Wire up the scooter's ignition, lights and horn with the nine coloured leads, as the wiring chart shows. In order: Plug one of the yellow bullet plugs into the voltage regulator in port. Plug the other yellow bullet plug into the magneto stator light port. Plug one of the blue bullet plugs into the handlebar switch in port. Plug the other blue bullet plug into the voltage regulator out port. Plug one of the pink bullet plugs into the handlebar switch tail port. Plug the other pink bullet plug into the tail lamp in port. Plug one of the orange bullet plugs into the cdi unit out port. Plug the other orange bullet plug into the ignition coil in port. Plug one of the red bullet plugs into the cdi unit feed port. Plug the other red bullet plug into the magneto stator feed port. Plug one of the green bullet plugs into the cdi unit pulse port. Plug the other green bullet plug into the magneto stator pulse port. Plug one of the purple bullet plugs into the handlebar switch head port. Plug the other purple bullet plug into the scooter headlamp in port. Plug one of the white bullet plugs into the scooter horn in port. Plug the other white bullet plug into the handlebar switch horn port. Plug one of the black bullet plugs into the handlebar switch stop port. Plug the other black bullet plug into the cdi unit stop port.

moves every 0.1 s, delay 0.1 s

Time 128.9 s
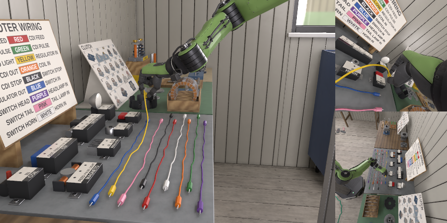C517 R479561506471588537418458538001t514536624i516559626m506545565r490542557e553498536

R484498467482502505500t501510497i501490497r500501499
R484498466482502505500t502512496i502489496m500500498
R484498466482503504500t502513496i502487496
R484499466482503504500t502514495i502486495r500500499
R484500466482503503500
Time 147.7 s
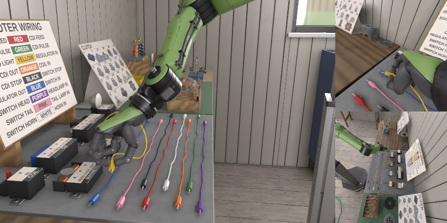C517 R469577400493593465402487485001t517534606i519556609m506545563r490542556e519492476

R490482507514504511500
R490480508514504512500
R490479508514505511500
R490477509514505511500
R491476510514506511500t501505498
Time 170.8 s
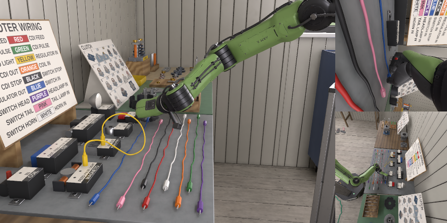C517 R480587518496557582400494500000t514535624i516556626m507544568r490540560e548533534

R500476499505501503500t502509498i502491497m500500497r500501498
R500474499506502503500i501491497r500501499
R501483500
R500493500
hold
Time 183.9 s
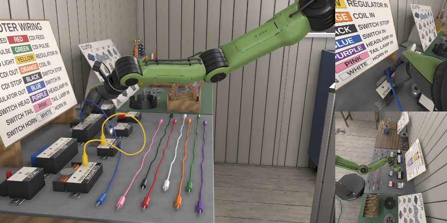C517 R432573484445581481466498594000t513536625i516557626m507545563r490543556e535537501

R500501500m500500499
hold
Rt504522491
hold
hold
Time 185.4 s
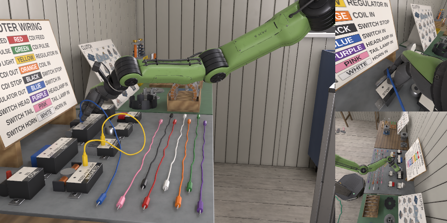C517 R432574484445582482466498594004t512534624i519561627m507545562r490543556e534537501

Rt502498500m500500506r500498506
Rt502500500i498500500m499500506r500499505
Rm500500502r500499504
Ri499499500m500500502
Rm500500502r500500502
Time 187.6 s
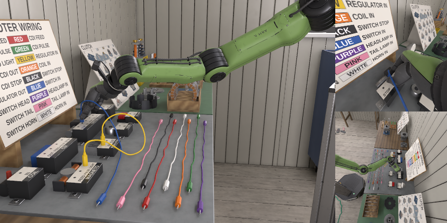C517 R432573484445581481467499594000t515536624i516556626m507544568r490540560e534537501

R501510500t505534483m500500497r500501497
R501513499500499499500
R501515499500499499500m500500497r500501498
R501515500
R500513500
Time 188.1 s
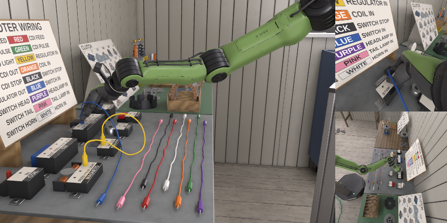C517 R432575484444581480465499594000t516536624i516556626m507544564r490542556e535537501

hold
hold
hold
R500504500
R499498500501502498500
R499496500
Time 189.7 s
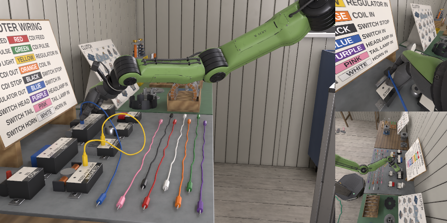C517 R432573484445582482467499594008t515530624i516563625m507543567r490541560e534537500

R501499500
R505495501501502500500m499500502r500499503
R509489502502503500500m499500502
R512479503503505501500
R514471502504505501500
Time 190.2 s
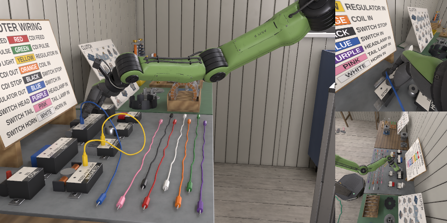C517 R434570485445582485470497595007t515530624i516563625m506543574r490540566e534537502

R514466493504501500500
R513466482504496498500
R513476469503490497500
R514486459503485496500
R514493455502483496500
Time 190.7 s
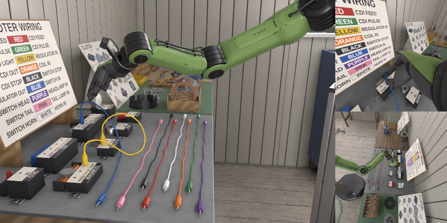C517 R442555476447584487463491593007t515531624i516563625m506543574r490540566e534535504

R513494455502482497500
R512496454501482498500
R512496453500482499500
R512497454500483500500
R511497456500484500500
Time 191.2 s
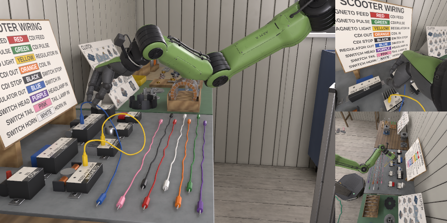C517 R449553451457586474435491575007t515531624i516563625m506543574r490540566e535540496

R510498460500485500500
R509499464500487500500
R508499470499489501500
R506498477499492501500
R503499487500495500500
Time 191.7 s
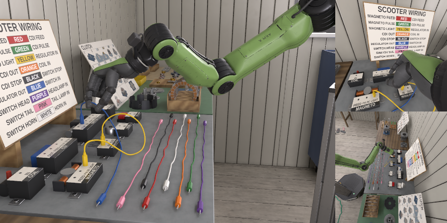C517 R455552433464586464419490558007t515531624i516563625m506543574r490540566e537544487

R501499495500498500500
hold
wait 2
Rt500495501i499506501
Rt500483503i499520503
Rt500469501i499530501
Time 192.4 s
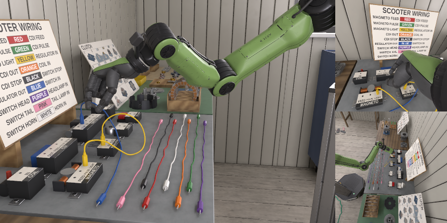C517 R455551430465586463417490555009t515530624i515565626m506543574r490540566e538544485

Rt500466498i500532497
Rt500475496i501522495
Rt500487497
hold
hold
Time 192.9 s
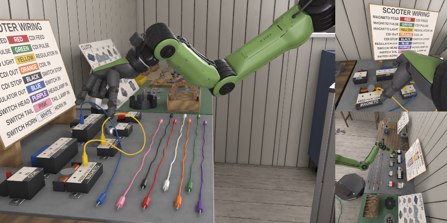C517 R455551430465586463417490555068t515490624i515602625m506543574r490540566e538544485

hold
R503503487500495500500t500504501i499497500
R507507474500490500500t500511501i499489500
R510510463501486501500t500514501i500491500
R512513458501484501500t500512497i500494497
R512518455502483500500t500510492i500492487
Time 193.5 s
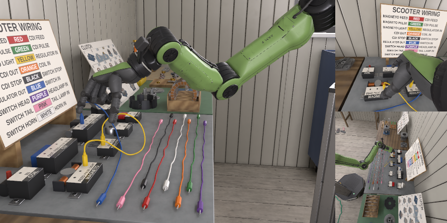C517 R458554421470586459411490544053t515499624i515591626m506543574r490540566e540546481

R512523456502484500500t501512484i501489482
R511530460501486500500t501510486i502490486
R509535466500489500500t501511491i502490494
R507536474499492499500t501511496i501490499
R505534482499495498500t501510499i500495500
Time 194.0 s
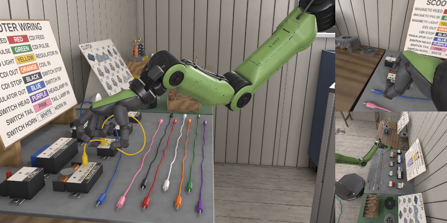C517 R464568399482587455402489518027t516517608i517575608m506543574r490540566e546551469

R503530488499497498500t500507499i500495500
R502524492499498499500t499497499i500498499
R501514496t500501498i502492497m500500498r500500498
Rt501500500i500498500m501500500r500501500
Rt501502501m500500501r500500501
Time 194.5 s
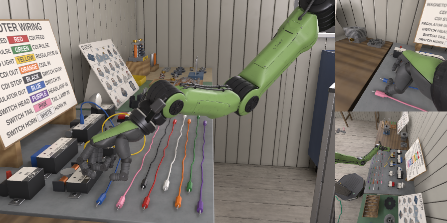C517 R466582393487587453401492512015t517525606i518566607m506543573r490540565e549553465

Rt500502500i500498500m500500501r500500501
R501501501t500502500i500500501
R503506505499501499500t500504499i501496499m500500499r500500499
R504512508498502499500t500500501i500502501m500501500r500499500
R503517506m500500501r500500501
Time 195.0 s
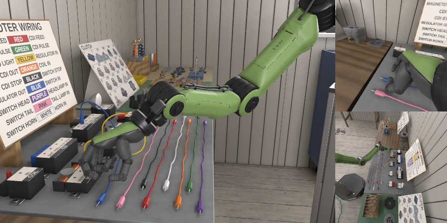C517 R466583394487587452401492513009t517529606i518564607m506543574r490540566e550554466

R501519501m500500501
R501517498500499499500
R500512498
R499509497i499501500r500500499
R498508494500499499500i499502500
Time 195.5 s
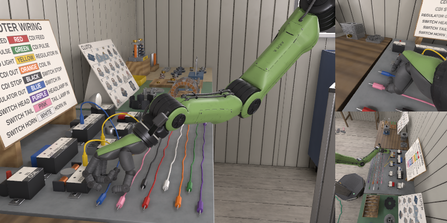C517 R467590395487586451401493514010t517528607i518564608m506543574r490540567e551556467

R497507490
R497508488500499498500
R497510489i499505502
R497513493t500504500i499499503
Rt500505500i500496501
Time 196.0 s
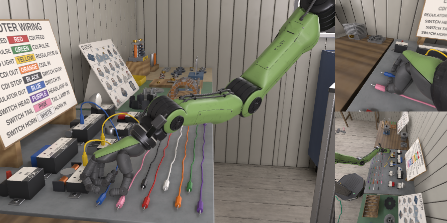C517 R466591392488586450401493512010t517528607i518564607m506543574r490540566e551554464

Rt500505500i501494500
Rt500504499i501494499
Ri501494499
Ri500494500
Rt499500501i500499500
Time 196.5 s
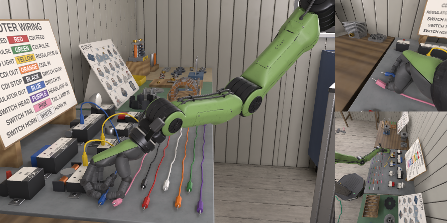C517 R466592391489586450401494512001t519534606i519557608m506543574r490540566e551553463

Rt499503499i501496498m500500499
Rt500507497i502492496m500500497r500500497
Rt500509496i502490495
Rt500509496m500500497r500500497
R499500502m500500497r500500497
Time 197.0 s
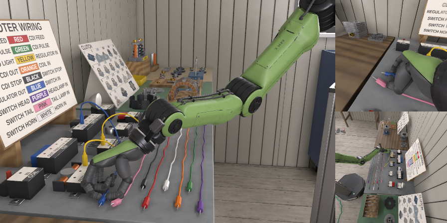C517 R466592391489586450401494512001t519534606i520556608m506543572r490540563e551553463

R499496502t500510495i501490494m500500497
R499489501501500501500m500500497r500500497
R500482500
R500475500500501501500m500500497r500501497
R500473500500501501500
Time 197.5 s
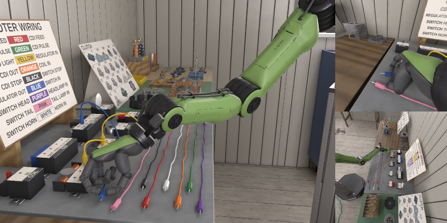C517 R466588391488586451401493512001t518534607i523556609m506543567r490540559e550553463

R500482500m500500497r500501498
hold
R500500500
Rm500501499r500501499
hold
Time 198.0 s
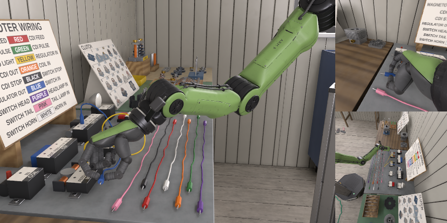C517 R466581391487586451401492513001t518534607i523556609m506543564r490542557e549553464

hold
hold
hold
hold
hold
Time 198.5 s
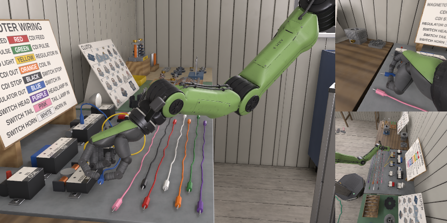C517 R466581391487586451401492513001t518534607i523556609m506544563r490543556e549553464

hold
R500498501501500500500
R500491505504498502500
R500482510508495504500
R502475515512494505500
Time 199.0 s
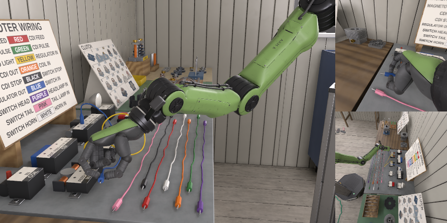C517 R466579392487587453401491512001t518534607i523556609m506544563r490543556e549552464

R503471519514493506500
R502470525516493506500
R502471530517494506500
R501473534518495505500
R501477538518496505500
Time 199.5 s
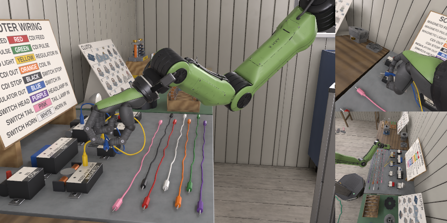C517 R466565405481595475402479496001t518534607i523556609m506544563r490543556e545551471

R501480541519497504500
R501483544519498503500
R501486546519500502500
R500489547519500501500
R500492548519501500500
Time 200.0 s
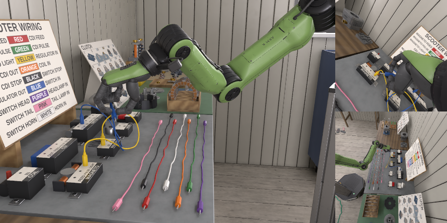C517 R466555429474596507404476483001t518534607i523556609m506544563r490543556e540548484

R500493548519502500500
R501494548519502499500
R501495548519503498500
R501496548519503498500
R501496547519503498500
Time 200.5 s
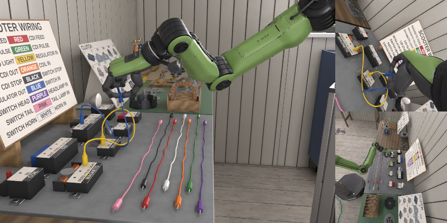C517 R467551455475588541404483479001t518534607i523556609m506544563r490543556e537542499

R501496546519504497500
R501497545519504496500
R502498543518504496500
R502498541517504496500
R502497537516504496500
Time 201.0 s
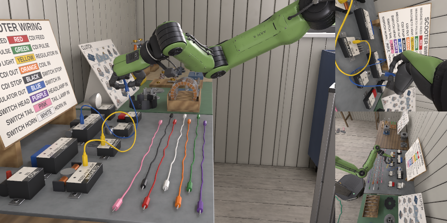C517 R467549481483570570402495481001t518534607i523556609m506544563r490543556e536535512

R502497532514504496500
R501497526511503497500
R501497520509503498500
R501497511505502499500
hold
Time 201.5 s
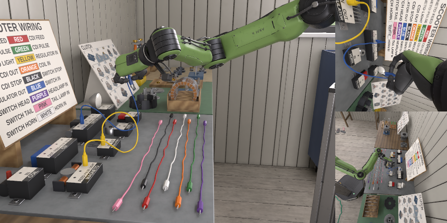C517 R468547497491552585401504487001t518534607i523556609m506544563r490543556e536529520

hold
hold
R500500500
hold
hold
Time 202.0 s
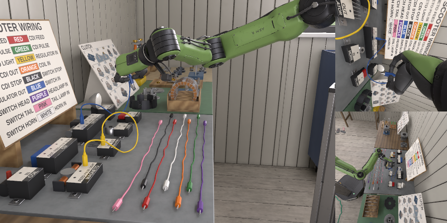C517 R468546498492551586401505488001t518534607i523556609m506544563r490543556e536528520

B500500501
B503500509
B508500524
R500500498 B513500541
R500500496 B517501555
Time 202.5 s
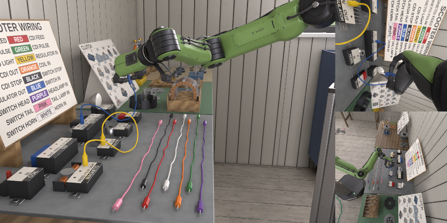C517 R467546492490551585401505485001t518534607i523556609m506544563r490543556e534528515

R500500497 B520501565
B522501569
R501500499500499500500 B522501570
B522502570
B520501564
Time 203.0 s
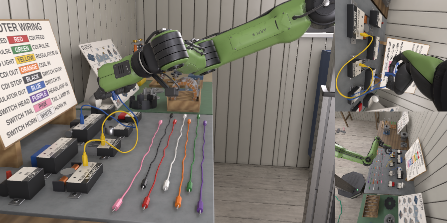C517 R464547439470551581407505462001t518534607i523556609m506544563r490543556e524528478

R501499500500500500500 B517501552
B512501539
B507500524
R499499502
hold
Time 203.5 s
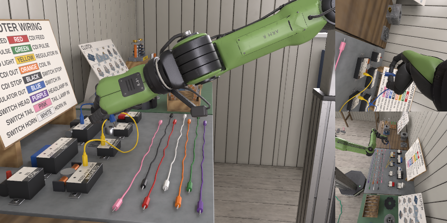C517 R470547399456551574416505446001t518534607i523556609m506544563r490543556e522528448

hold
R500500500500500500500
hold
R501500500
hold
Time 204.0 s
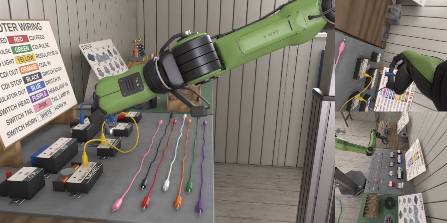C517 R469547399456551574416505447001t518534607i523556609m506544563r490543556e522528448

hold
hold
R497500509504501500500
R493501518509503501500
R489500527513504502500
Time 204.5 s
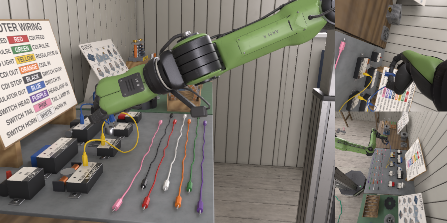C517 R469547401456549576415506447001t518534607i523556609m506544563r490543556e521528449

R488500531515504502500
R488500533516505502500
R488500534517506501500
R488500535517506501500
R487501537516507502500
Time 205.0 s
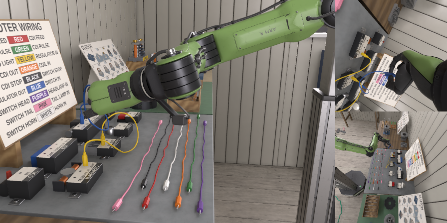C517 R463546417462525589411516458001t518534607i523556609m506544563r490543556e519522455

R488502539515509503500
R488502541514510503500
R489505543511512504500
R491507544507514506500
R494511540501514508500
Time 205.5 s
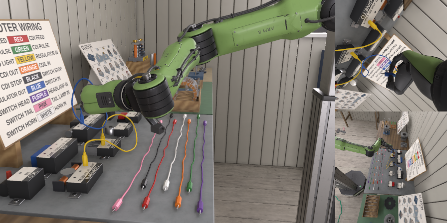C517 R457546439478498598404520479001t518534607i523556609m506544563r490543556e518517460

R496514533496513510500
R498515525492510511500
R499515518490509512500
R499515513489508512500
R499516509488507512500
